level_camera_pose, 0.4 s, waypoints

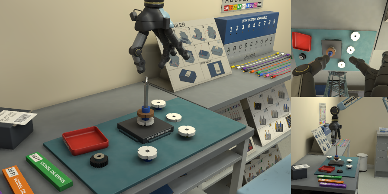R 26 290 980, -1 100 1, 77 0 64, 60, tips 0 -43 176, 30 124 157, 0 40 178, -30 124 157. Camera 505, 1 38 92, 100 -2 0
R507572495499600501577500564060t500500500i500500500m500500500r500500500

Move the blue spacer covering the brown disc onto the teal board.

R502581480500600500577500564061t500499500
